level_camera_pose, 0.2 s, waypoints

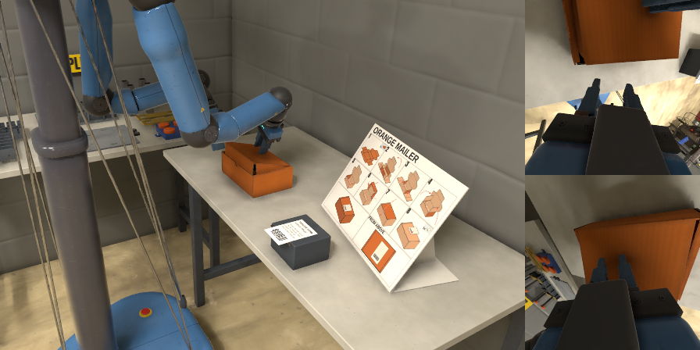R 11 605 1433, -23 88 41, 46 47 -75, 24. L -134 601 1420, 29 90 -33, 33 -42 -85, 44. Base. Camera 725, 1 44 90, 100 -3 0
R503651608477588541546547425024 L467650605529590467533458415044 B500500500

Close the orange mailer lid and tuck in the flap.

R502656608477588541546547425024 L464650606529590468534459415044
